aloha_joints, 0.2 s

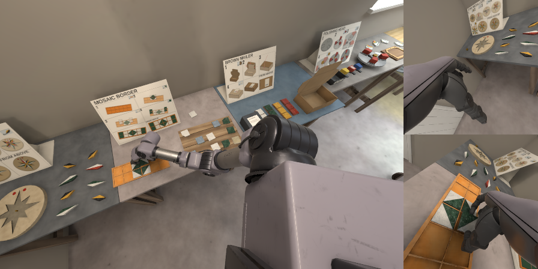R joints 17 5 74 23 -59 -31, 567 -266 21, 0 0 -100, 91 42 0, 26, tips 15 18 109, 23 73 110, 5 45 63, -12 43 56, -28 40 51. L joints 27 -1 109 -1 -99 0, 563 267 289, 0 0 -100, -100 0 0, 72, tips 15 12 123, 26 -105 125, 5 -44 74, -11 -40 66, -27 -38 60. Torso joints 573. Base. Head -78 61. Camera 173 -64 848, 10 -47 -88, -98 -20 0
[0.470, -0.015, 1.906, -0.015, -1.731, -0.005, 0.75, 0.015, 0.012, 0.123, 0.026, -0.105, 0.125, 0.005, -0.044, 0.074, -0.011, -0.040, 0.066, -0.027, -0.038, 0.060, 0.302, 0.089, 1.295, 0.400, -1.028, -0.548, 0.28, 0.015, 0.018, 0.109, 0.023, 0.073, 0.110, 0.005, 0.045, 0.063, -0.012, 0.043, 0.056, -0.028, 0.040, 0.051, 0.573, 0.000, 0.000, 0.000, -1.369, 1.067]

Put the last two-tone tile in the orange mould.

[0.470, -0.015, 1.906, -0.015, -1.731, -0.005, 0.75, 0.015, 0.012, 0.123, 0.026, -0.104, 0.124, 0.005, -0.044, 0.075, -0.011, -0.040, 0.067, -0.027, -0.038, 0.060, 0.300, 0.087, 1.273, 0.403, -0.994, -0.546, 0.12, 0.017, 0.030, 0.106, 0.022, 0.061, 0.106, 0.005, 0.045, 0.064, -0.012, 0.043, 0.056, -0.027, 0.040, 0.052, 0.573, 0.000, 0.000, 0.000, -1.367, 1.067]
